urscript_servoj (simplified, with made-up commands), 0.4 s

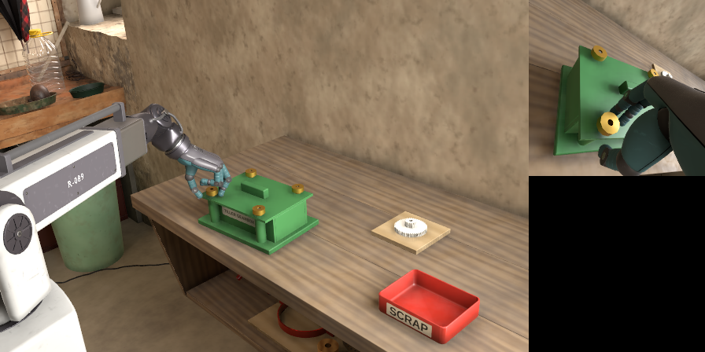R joints -21 85 90 -34 -68 68, 676 142 104, 0 0 -100, 78 -63 0, 38, tips 15 22 122, 24 78 123, 6 73 123, -9 31 79, -18 32 70. Torso joints 659. Base. Camera -257 -791 743, 70 57 -42, 60 -79 -7
servoj([-0.3590, 1.4749, 0.090, -0.5924, -1.1806, 1.1920])
rq_move(151)
set_thumb([0.015, 0.022, 0.122])
set_index([0.024, 0.078, 0.123])
set_middle([0.006, 0.073, 0.123])
set_ring([-0.009, 0.031, 0.079])
set_little([-0.018, 0.032, 0.070])
set_torso([0.659])
set_base([0.000, 0.000, 0.0000])

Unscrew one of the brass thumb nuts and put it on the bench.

servoj([-0.3575, 1.4783, 0.101, -0.5919, -1.1809, 1.1886])
rq_move(155)
set_index([0.023, 0.074, 0.123])
set_ring([-0.009, 0.031, 0.078])
set_little([-0.018, 0.033, 0.071])
set_base([0.000, 0.000, 0.0001])
